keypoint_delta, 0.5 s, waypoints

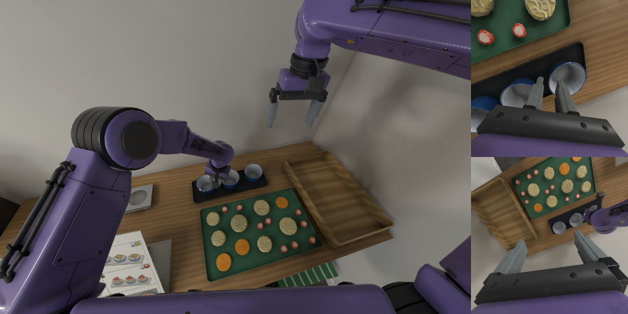R 144 254 345, 0 100 0, -100 0 -4, 94. L -90 617 384, -18 98 4, -95 -19 25, 26. Base. Head -2 49. Camera 1532, 0 76 65, 100 0 0

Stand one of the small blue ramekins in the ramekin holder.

R500500500 L492543504500500500500500500 B500500500
